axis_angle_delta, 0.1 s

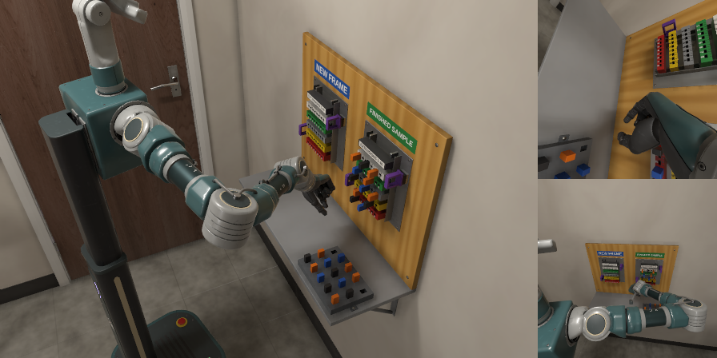R 458 -374 1040, 27 -43 -86, 73 68 -10, 10, tips 15 29 124, 15 64 126, 7 44 74, -10 40 66, -21 39 60. Base. Camera -281 -1131 1974, 46 64 -62, 80 -60 -3

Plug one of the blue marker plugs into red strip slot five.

position: -1.2 -2.6 -2.5; rotation: 0.22 0.79 0.57 9.7; thumb: 0.0 0.0 0.0; index: 0.0 0.0 0.0; middle: 0.0 0.0 -0.1; ring: 0.0 0.0 0.0; little: 0.0 0.0 0.0
base: 0.0 0.0 0.0
